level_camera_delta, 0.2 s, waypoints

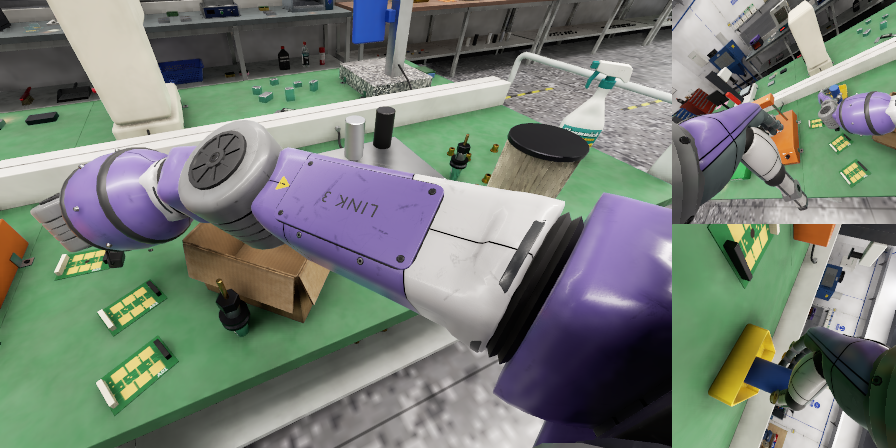R -379 357 485, 33 37 87, -94 5 33, 37, tips 15 19 124, 21 71 126, 4 71 126, -13 71 122. L -325 54 83, 0 100 0, 69 0 -72, 96, tips 15 12 123, 21 -106 124, 4 -106 125, -13 -107 122. Camera 1156, 0 69 72, 100 0 0

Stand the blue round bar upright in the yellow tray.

R500500500500500500501t500499500i500502500m500501500r500501500 L500500500
